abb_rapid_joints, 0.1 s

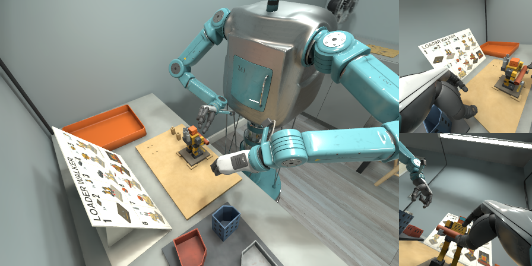R joints 49 32 -117 115 101 86 -54, 368 -19 922, 77 52 -38, 45 -1 90, 13, tips 15 27 124, 15 67 126, 6 44 70. L joints 67 69 -71 110 95 -43 16, 463 220 971, -19 -42 -89, -91 42 0, 25, tips 15 -19 124, 15 -74 125, 7 -44 74. Torso joints 324. Base. Camera 736 489 1465, -42 -61 -67, -80 60 -4
T_ROB_R: MoveAbsJ [49.4,32.1,-117.2,114.6,101.0,86.2,-54.4], vmax, fine, tool0;
T_ROB_R: g_MoveTo 13.4;
T_ROB_R: Set_thumb [15.2,26.9,124.4];
T_ROB_R: Set_index [15.2,67.0,125.8];
T_ROB_R: Set_middle [6.5,43.6,70.0];
T_ROB_L: MoveAbsJ [66.8,69.2,-70.7,110.1,94.7,-42.9,16.3], vmax, fine, tool0;
T_ROB_L: g_MoveTo 24.6;
T_ROB_L: Set_thumb [14.8,-19.4,124.1];
T_ROB_L: Set_index [15.1,-74.3,125.4];
T_ROB_L: Set_middle [6.7,-43.6,74.0];
Set_torso [324.2];
Set_base [0.0,0.0,0.0];

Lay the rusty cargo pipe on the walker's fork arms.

T_ROB_R: MoveAbsJ [50.9,37.9,-120.2,120.1,98.4,87.4,-54.0], vmax, fine, tool0;
T_ROB_R: g_MoveTo 13.3;
T_ROB_R: Set_thumb [15.0,26.9,124.4];
T_ROB_R: Set_index [15.5,66.9,125.7];
T_ROB_R: Set_middle [6.5,43.5,71.9];
T_ROB_L: MoveAbsJ [66.7,69.1,-70.8,110.1,94.7,-42.9,16.3], vmax, fine, tool0;
T_ROB_L: Set_thumb [14.9,-19.1,124.1];
T_ROB_L: Set_index [15.2,-74.4,125.4];
T_ROB_L: Set_middle [6.6,-43.8,73.5];
Set_base [0.0,-0.1,0.0];
